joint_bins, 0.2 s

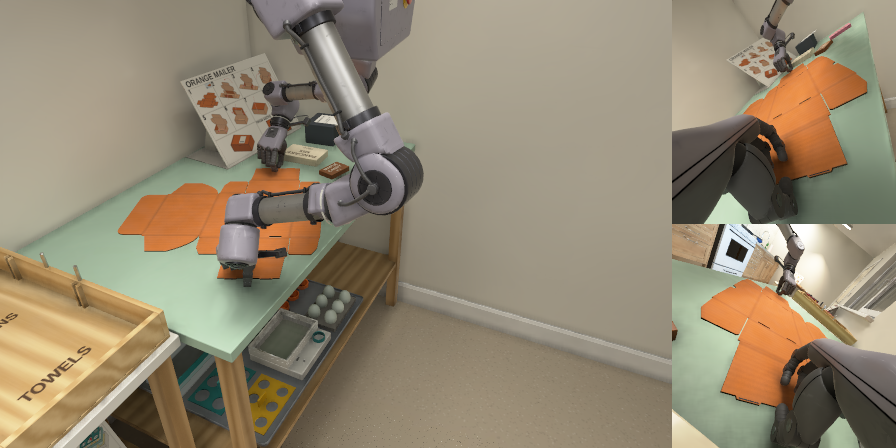R joints 7 21 70 67 -89 -105, 369 -308 742, 0 16 -99, -4 99 16, 12, tips 14 26 110, 22 63 109, 5 44 74, -11 40 66, -27 37 60. L joints -41 10 112 57 -46 -75, 183 194 741, 11 -14 -98, -61 77 -17, 10, tips 15 -29 109, 22 -64 109, 5 -44 75, -11 -40 66, -27 -38 59. Torso joints 624. Base. Camera -334 928 1430, 32 -78 -53, -93 -37 -1

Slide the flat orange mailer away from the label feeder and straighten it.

103 131 159 135 142 146 0 129 129 127 128 128 128 128 128 128 128 128 128 128 128 128 132 146 123 146 125 121 22 128 127 128 128 128 128 128 128 128 128 128 128 128 128 128 128 128 128 128
